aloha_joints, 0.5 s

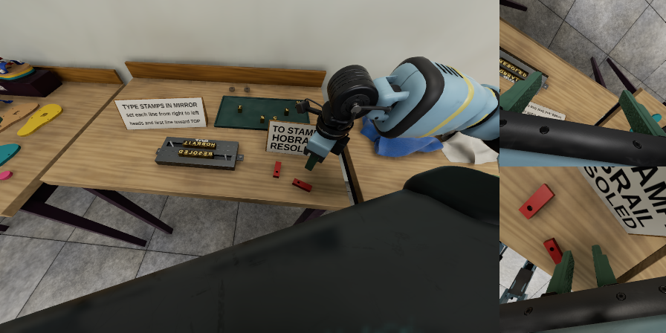R joints 106 64 -80 130 -94 93 31, 390 -271 59, 1 0 -100, 57 -82 0, 27. L joints 149 55 -87 106 -62 112 -122, 419 285 313, 0 0 -100, 0 100 0, 110. Torso joints 406. Base. Head -17 56. Camera 182 -21 439, 53 -17 -83, -30 -95 0
[2.602, 0.955, -1.525, 1.855, -1.088, 1.952, -2.138, 1.00, 1.845, 1.120, -1.389, 2.268, -1.632, 1.624, 0.537, 0.25, 0.406, 0.000, 0.000, 0.000, -0.303, 0.977]

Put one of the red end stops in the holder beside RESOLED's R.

[2.602, 0.955, -1.525, 1.855, -1.087, 1.952, -2.137, 1.00, 1.835, 1.111, -1.373, 2.298, -1.634, 1.632, 0.037, 0.27, 0.406, 0.000, 0.000, 0.000, -0.304, 0.976]
